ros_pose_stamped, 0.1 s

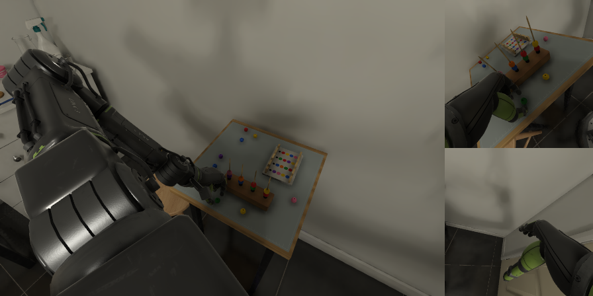R 465 -266 395, 0 0 -100, 100 0 0, 96, tips 15 -12 123, 21 106 124, 4 106 125, -13 107 122, -28 104 102. L 286 364 30, 1 -15 -99, -100 -9 1, 17, tips 15 -25 124, 16 -70 126, 7 -43 74, -10 -40 66, -22 -39 60. Base. Head 51 46. Camera 72 64 635, 44 55 -72, 78 -62 0
right_pose: {position: {x: 0.4647, y: -0.2656, z: 0.3946}, orientation: {x: -0.707, y: -0.707, z: 0.000, w: 0.001}}
right_gripper: {position: 0.0960}
right_thumb: {thumb_x: 0.0149, thumb_y: -0.0120, thumb_z: 0.1231}
right_index: {index_x: 0.0211, index_y: 0.1056, index_z: 0.1242}
right_middle: {middle_x: 0.0040, middle_y: 0.1063, middle_z: 0.1253}
right_ring: {ring_x: -0.0125, ring_y: 0.1067, ring_z: 0.1216}
right_little: {little_x: -0.0281, little_y: 0.1044, little_z: 0.1022}
left_pose: {position: {x: 0.2864, y: 0.3642, z: 0.0302}, orientation: {x: 0.738, y: -0.671, z: 0.053, w: 0.053}}
left_gripper: {position: 0.0168}
left_thumb: {thumb_x: 0.0153, thumb_y: -0.0246, thumb_z: 0.1244}
left_index: {index_x: 0.0156, index_y: -0.0697, index_z: 0.1260}
left_middle: {middle_x: 0.0065, middle_y: -0.0431, middle_z: 0.0745}
left_ring: {ring_x: -0.0102, ring_y: -0.0402, ring_z: 0.0660}
left_little: {little_x: -0.0217, little_y: -0.0393, little_z: 0.0597}
base: {forward: 0.0000, left: 0.0000, turn_left: 0.000}
head: {pan: 0.897, tilt: 0.797}

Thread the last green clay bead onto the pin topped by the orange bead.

right_pose: {position: {x: 0.4648, y: -0.2655, z: 0.3946}, orientation: {x: -0.707, y: -0.707, z: 0.000, w: 0.001}}
left_pose: {position: {x: 0.2885, y: 0.3639, z: 0.0179}, orientation: {x: 0.738, y: -0.671, z: 0.053, w: 0.053}}
left_thumb: {thumb_x: 0.0153, thumb_y: -0.0247, thumb_z: 0.1244}
left_index: {index_x: 0.0155, index_y: -0.0695, index_z: 0.1259}
left_middle: {middle_x: 0.0065, middle_y: -0.0432, middle_z: 0.0746}
left_ring: {ring_x: -0.0103, ring_y: -0.0404, ring_z: 0.0651}
left_little: {little_x: -0.0215, little_y: -0.0393, little_z: 0.0598}
base: {forward: -0.0001, left: 0.0000, turn_left: 0.000}
head: {pan: 0.896, tilt: 0.797}
